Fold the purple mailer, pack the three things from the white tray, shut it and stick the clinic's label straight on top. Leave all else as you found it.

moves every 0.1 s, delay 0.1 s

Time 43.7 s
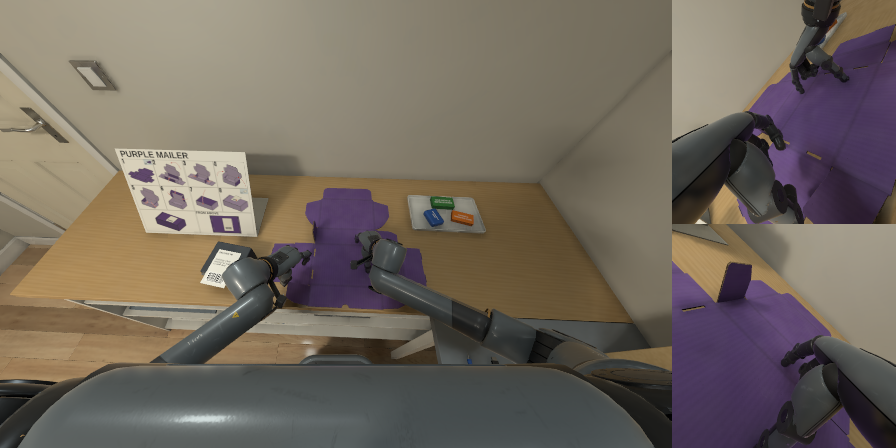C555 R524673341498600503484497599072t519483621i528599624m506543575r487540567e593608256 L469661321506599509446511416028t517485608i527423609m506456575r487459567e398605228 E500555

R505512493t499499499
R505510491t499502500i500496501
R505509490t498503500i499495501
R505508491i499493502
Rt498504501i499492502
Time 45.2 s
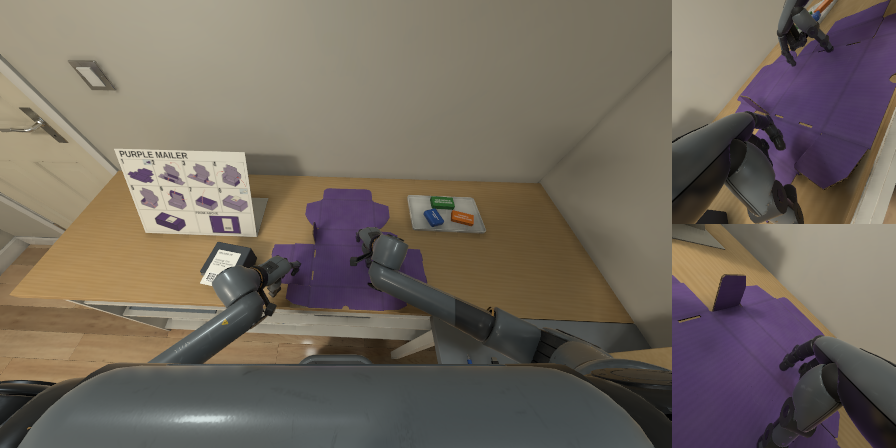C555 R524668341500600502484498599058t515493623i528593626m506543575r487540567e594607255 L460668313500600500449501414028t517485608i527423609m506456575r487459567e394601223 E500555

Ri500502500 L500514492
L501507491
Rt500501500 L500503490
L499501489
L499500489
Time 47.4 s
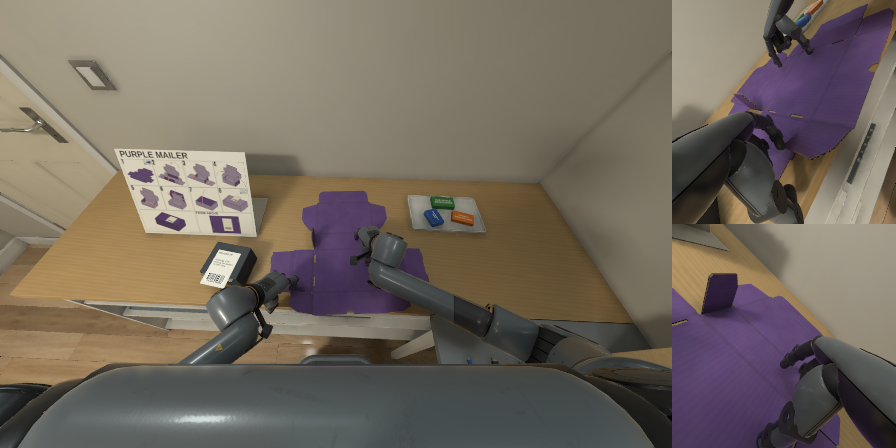C555 R523669342500600502480498598057t517496623i528596625m506543575r487540567e594607257 L460668303501600501448502415028t517485608i527423609m506456575r487459567e394598213 E500555

R500515500 L547493475518511486500
R500511499 L548497474519511485500
R502512498 L549504477517510487500
Rt502502501 L547510483513508489500
L539514492507505493500
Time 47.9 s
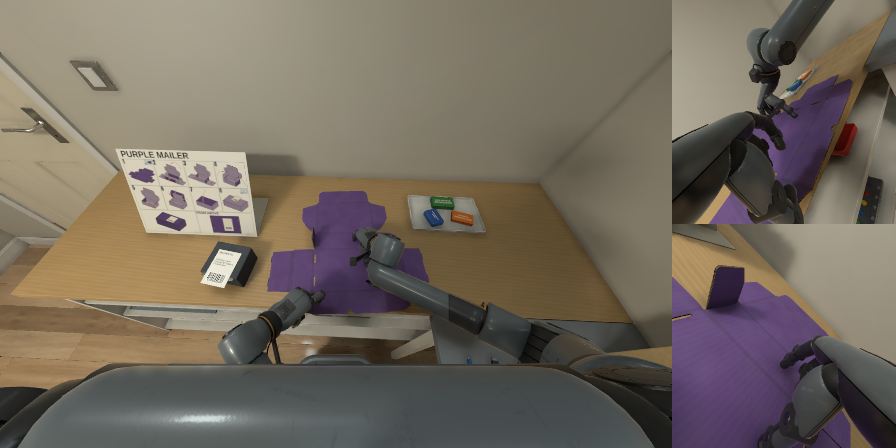C555 R522673344500600502478498598058t515495623i528596625m506543575r487540567e592608259 L484664293526592529439538431028t517485608i527423609m506456575r487459567e406599198 E500555

Rt503503501 L527516499
L514511502
Rt503504501 L504504501
R502511497
L500500501500500500500
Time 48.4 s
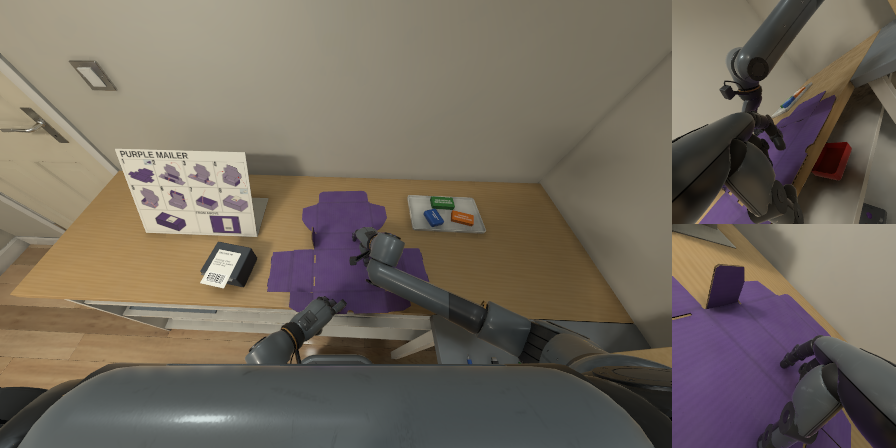C555 R522673344500600501478499598059t516495623i528596625m506543575r487540567e592608259 L496669291533589533439547436028t517485608i527423609m506456575r487459567e416604196 E500555

R502511497502500500500t504504501i500500499
Rt504505501
hold
Rt504505501
Rt504505501i500500501
L500500502
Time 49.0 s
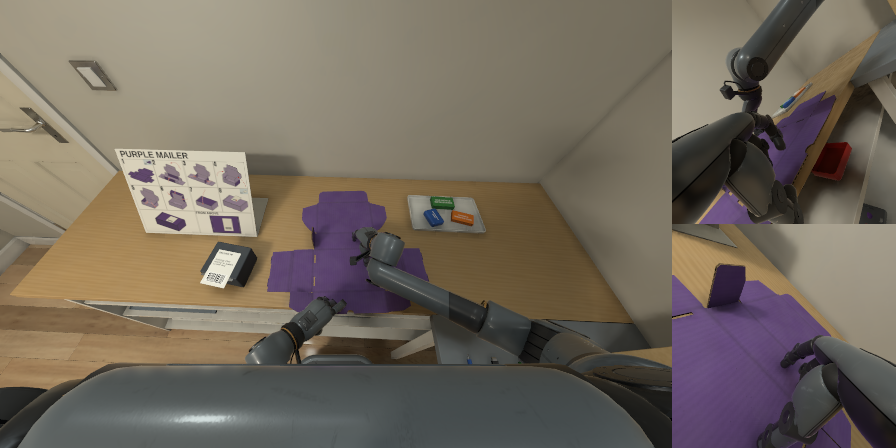C555 R522673344500600500477500597058t516495623i528596624m506543575r487540567e592607259 L496669291533588533439547436028t517485608i527423609m506456575r487459567e416604196 E500555

Rt504505501
Rt504505501
Rt504506501i500499500
hold
R502513498
R502515498
R502516497t505507502
hold
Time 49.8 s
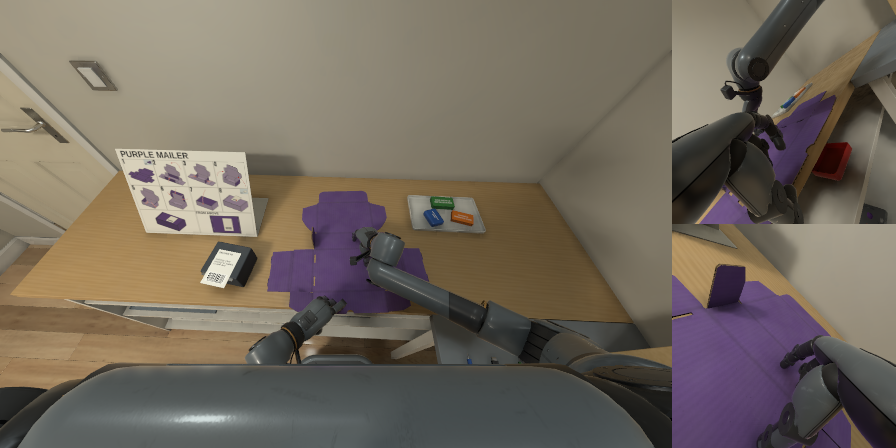C555 R522673344500600501477499597058t516495623i528596625m506543575r487540567e592607259 L496669291533588533439547436028t517485608i527423609m506456575r487459567e416604197 E500555

hold
Rt505508501
R502516497
R502517497 L500505502
R502518497t505509502 L501513503
L502518503
R502519497 L502519503
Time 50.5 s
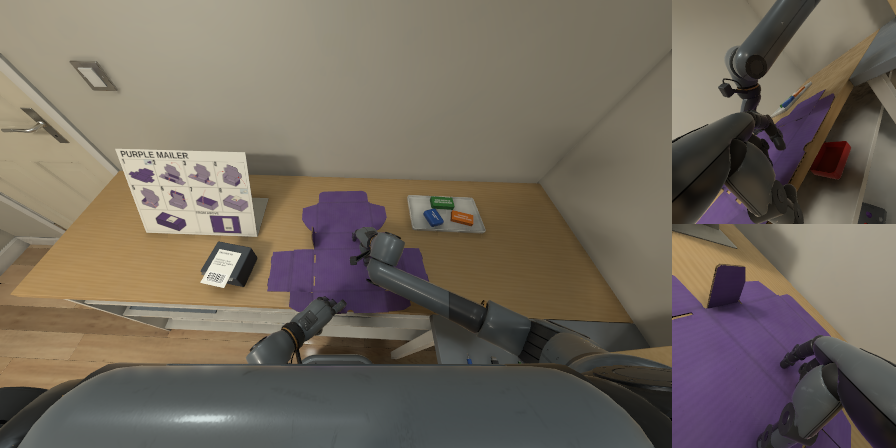C555 R522673344500600501477499597058t516495623i528596625m506543575r487540567e592607260 L497672291533588533439547436028t517485608i527423609m506456575r487459567e417605197 E500555

Rt506510502 L501514508
Ri500500499 L499507516500499500500
L499502519
Rt506511501 L499500516500500500500
L500497511
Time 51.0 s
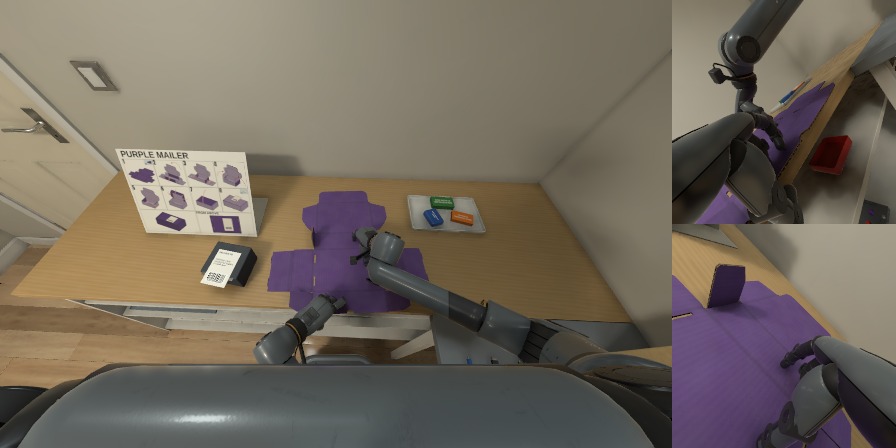C555 R522673344500600500477500597059t516495623i528596624m506543575r487540567e592607260 L497677296533588534439547436028t517485608i527423609m506456575r487459567e420608202 E500555

Ri500500501 L500494505
Rt506512502 L500490502
Rt506512502i500499501 L500488502
Rt506512502 L500486505498500501500
L500483509496500503500
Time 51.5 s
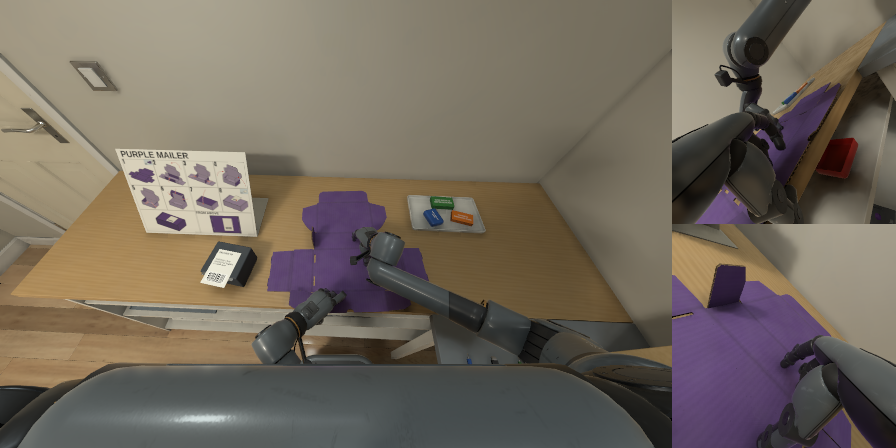C555 R522673344500600501477499597058t517495623i528596625m506543575r487540567e592607260 L497673298533588534439547436029t517485608i527423609m506456575r487459567e417608203 E500555

Rt506513502 L501481514494500506500t500499499
L501482519492500508500
L500485524491500508500t499498498
L500490527491500508500
Rt506513502i500498500 L500495528491500508500t498498499
